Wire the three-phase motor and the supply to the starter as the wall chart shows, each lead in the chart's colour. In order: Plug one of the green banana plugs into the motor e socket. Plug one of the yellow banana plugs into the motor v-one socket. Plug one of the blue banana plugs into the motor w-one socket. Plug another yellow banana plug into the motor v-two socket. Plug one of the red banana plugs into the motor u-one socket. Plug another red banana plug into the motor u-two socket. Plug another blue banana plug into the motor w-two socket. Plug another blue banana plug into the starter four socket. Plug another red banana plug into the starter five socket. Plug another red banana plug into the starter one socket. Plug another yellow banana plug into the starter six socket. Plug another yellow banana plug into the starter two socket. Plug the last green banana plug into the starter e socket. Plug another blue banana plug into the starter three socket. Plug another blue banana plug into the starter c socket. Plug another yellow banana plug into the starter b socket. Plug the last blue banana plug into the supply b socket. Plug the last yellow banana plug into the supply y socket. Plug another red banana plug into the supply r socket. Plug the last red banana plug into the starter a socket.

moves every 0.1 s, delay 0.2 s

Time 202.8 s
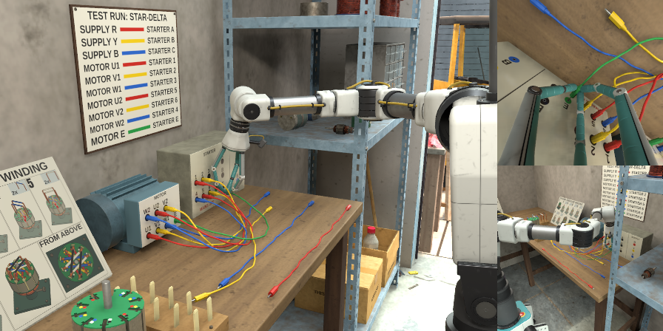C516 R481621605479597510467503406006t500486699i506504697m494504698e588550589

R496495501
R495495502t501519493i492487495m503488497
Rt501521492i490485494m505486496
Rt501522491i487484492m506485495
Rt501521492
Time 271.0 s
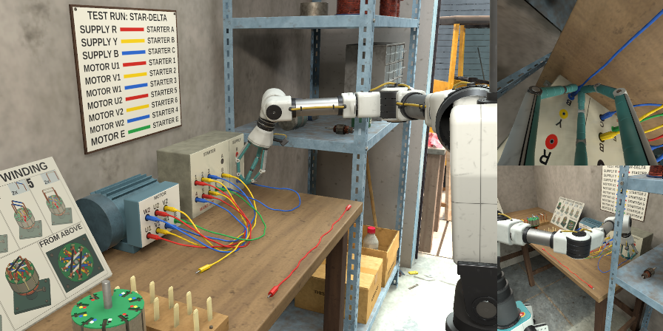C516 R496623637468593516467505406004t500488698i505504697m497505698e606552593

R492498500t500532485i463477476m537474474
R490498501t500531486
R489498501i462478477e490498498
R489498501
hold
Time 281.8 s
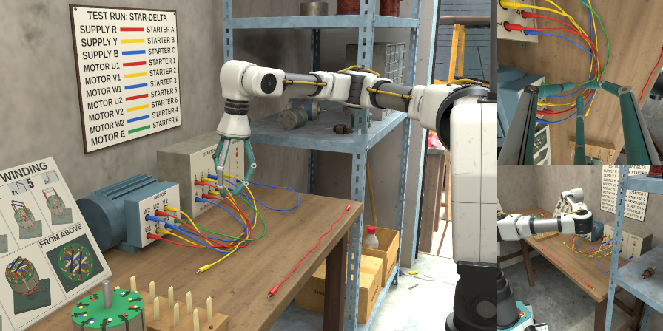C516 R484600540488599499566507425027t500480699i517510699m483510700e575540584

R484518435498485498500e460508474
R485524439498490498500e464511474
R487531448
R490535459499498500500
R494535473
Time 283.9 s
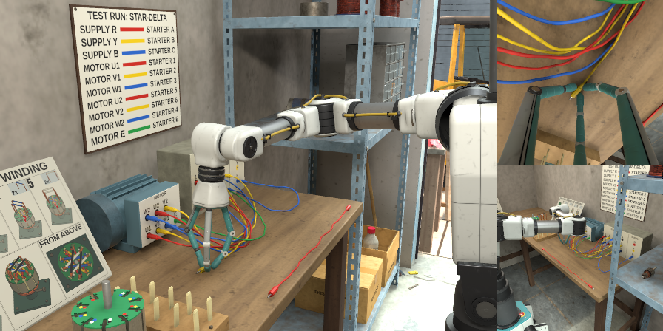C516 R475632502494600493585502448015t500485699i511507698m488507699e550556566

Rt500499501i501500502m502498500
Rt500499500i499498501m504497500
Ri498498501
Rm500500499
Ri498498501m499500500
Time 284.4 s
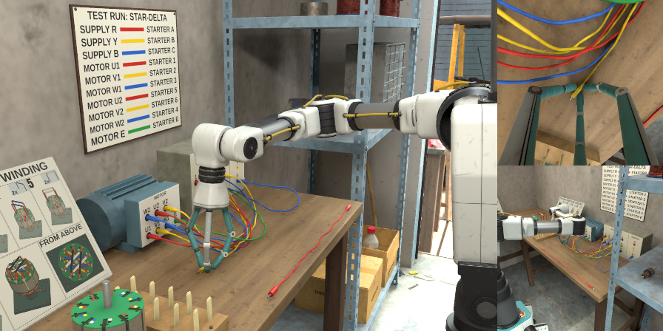C516 R475632502493600493585502448014t500485700i511507698m489506700e550556565

Ri498498501
Rt500503499i498498500m505497499
Rt500511496i490493496m514492494
Rt500518494i482489492m521487490
Rt500519493i480487491m519487491
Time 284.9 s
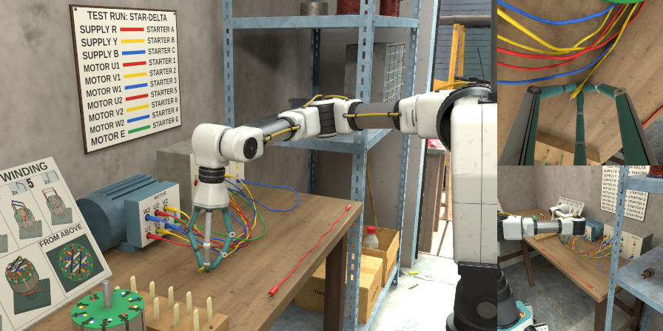C516 R475632502494600493585502448011t500485699i508506698m491506699e550556565

Rt500519493m515487492
Rt500518494i482487491m514487493
Ri483487491m514486493
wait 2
R501498498i483486491m513485492
R501493499e500494501
R501485501
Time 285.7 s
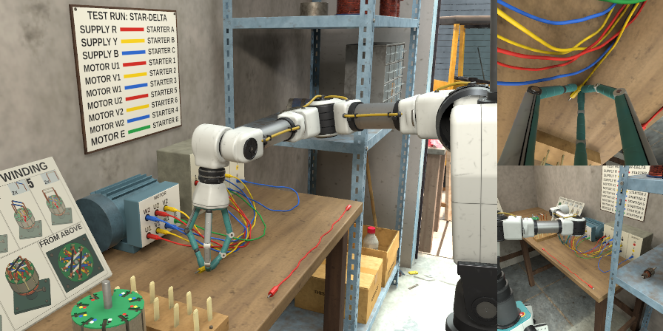C516 R474632502493600493585502448005t500487698i506505697m496505698e550557565

R502477505500501500500t500516494i488488493m509487494
R506471514500503500500t500513496i492490496m505489497
R510468524501505500500t500514495
R514467537501510500500t500515495
R518470546501515500500i492489495
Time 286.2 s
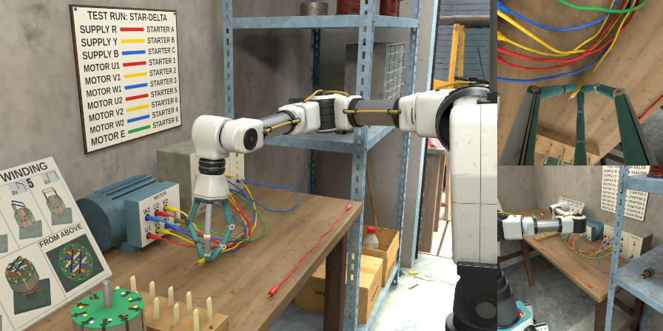C516 R475626504493600493585502447006t500486699i506504697m495504698e551553567

R520474553501518500500e537486528
R521478556501519501500e540488527
R521482557501519501500e541490525
R521484558501520501500e542493523
R521486558502520501500t500516494i493489495m504489496
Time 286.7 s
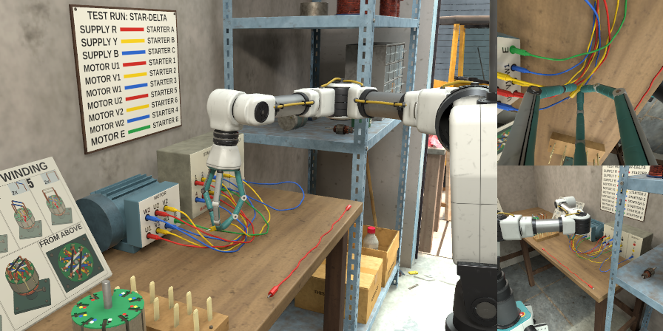C516 R482614524491600495572503431006t500485699i506504697m494504698e564546578

R521488559502520502500
R521489559502520502500
R521491559501520502500
R520492560501520502500
R519493560501520503500e538498510
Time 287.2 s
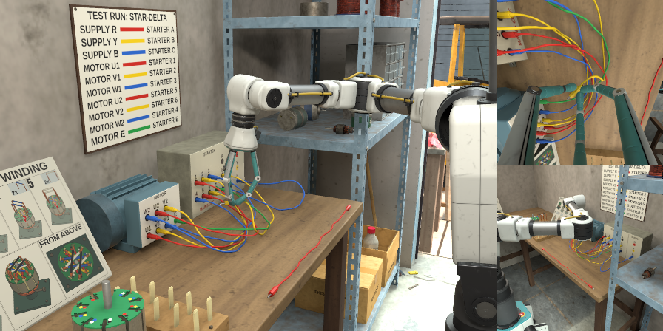C516 R490609550488599500548506413006t500485699i505504697m494503698e583544587

R519493560501519503500i494488495m504490497e536497508
R519494560501519503500e535498507
R518496561500519503500e531500505
R517497561500520503500
R515497562500520504500
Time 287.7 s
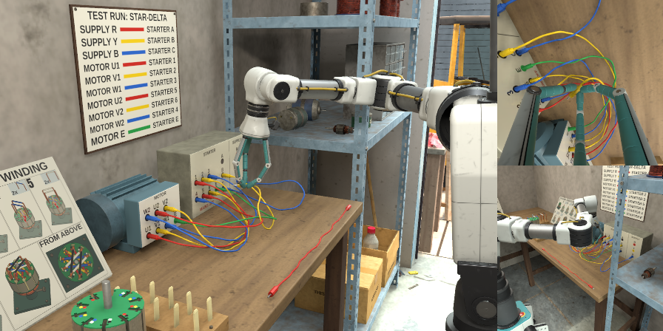C516 R497606577484599505520508402006t500485699i505504697m494503698e599543592

R515499561500520504500
R512500562500519504500
R510501562500519504500
R506503560499518503500
R502506556499516503500e492501500
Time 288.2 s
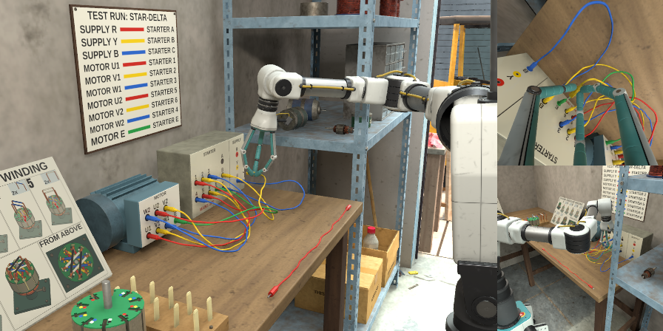C516 R503606605481598508491507401006t500485699i505504697m494503698e609544593

R496508549499512502500
R492509540500508501500t500517494i495488496m503490497
R488509528
R487509519
R490505509
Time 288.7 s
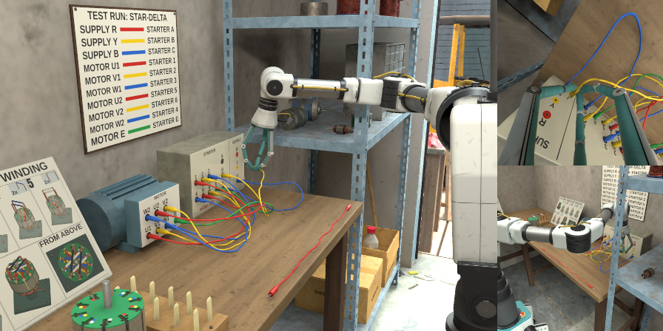C516 R503609629480597510469503405006t500485699i505504697m494503698e606545593

hold
hold
R501498499
hold
hold
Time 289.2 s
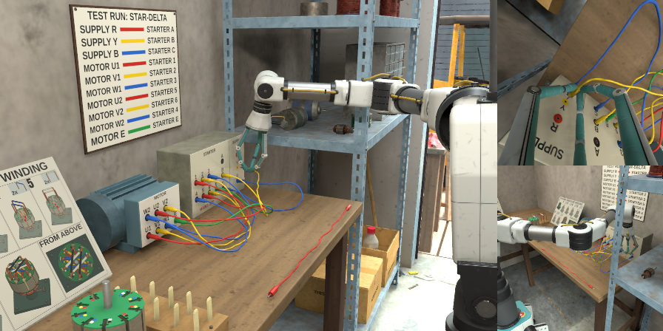C516 R499612634480597511468504405006t500485699i505504697m493503698e600546592

hold
hold
R499499500501496500500
R497500501501493500500
R495500502501493500500
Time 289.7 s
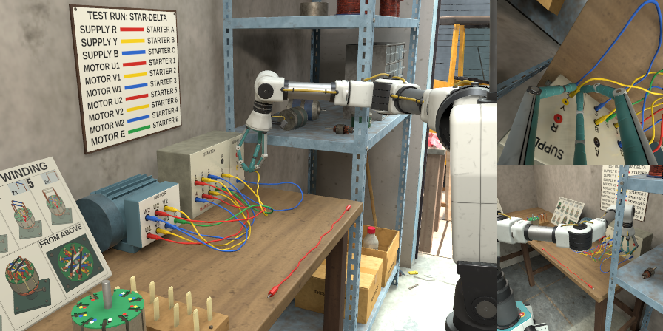C516 R499612634480597511468504405006t500485699i505504697m493503698e600546592

R495499502
R495498502
R496497501
R496495500
R496495501
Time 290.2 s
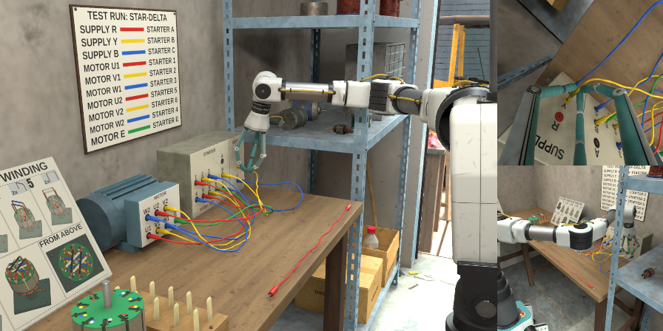C516 R497612636479597510475505403006t500485699i505504697m493503698e598546592

R496495501
R495496501t501519493i492486495m505489497
R495496501t501521492i490485494m507487496
Rt501522491i487483492m509485494
Rt501521492
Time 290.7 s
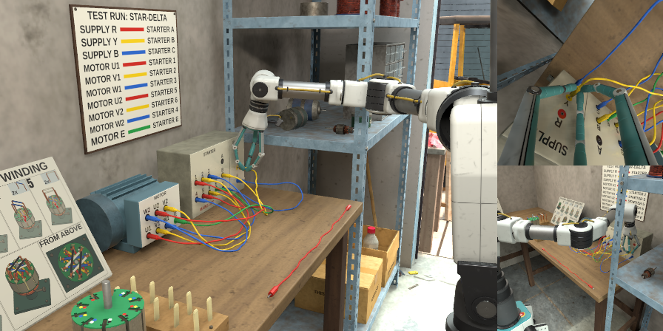C516 R496611636480597510475505403006t500486699i506504697m494503698e596546591

Rt501520492
Rt501520492i488483492
Rm507486495
hold
Rt501516495i490489495m506491497
